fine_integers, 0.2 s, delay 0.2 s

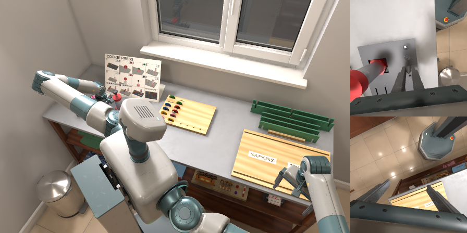R 469 -393 333, 0 0 -100, 0 100 0, 128. L 154 707 60, 0 0 -100, -85 -52 0, 18. Base. Camera -101 -451 1330, 36 53 -77, 80 -60 -4
46944,-39274,33332,4,-31396,-6,12800,15394,70731,6011,-27402,15356,-33,1824,0,0,0

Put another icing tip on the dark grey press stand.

46953,-39240,33340,1,-31397,-4,12800,15394,70733,4154,-27410,15361,-61,11,-9,16,-2
